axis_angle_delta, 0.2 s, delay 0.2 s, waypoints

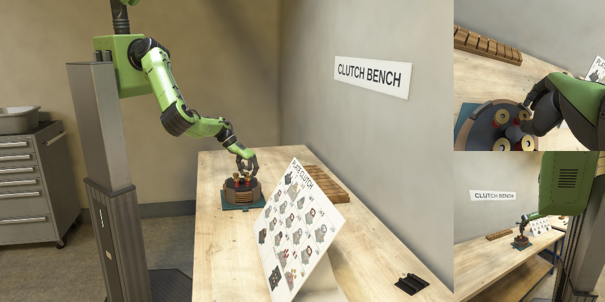R 277 -449 129, 2 -4 -100, 32 -95 4, 27, tips 15 26 124, 24 67 126, 6 68 125, -10 40 66. Base. Camera -659 -1279 646, 67 67 -32, 70 -71 -5

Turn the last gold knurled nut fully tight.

position: -0.1 0.1 -1.7; rotation: 0.51 0.28 0.81 2.2; gripper: 2.7; thumb: 0.0 0.0 0.0; index: 0.0 0.0 0.0; middle: 0.0 0.1 0.1; ring: 0.0 0.0 0.0
base: 0.0 0.0 -0.1
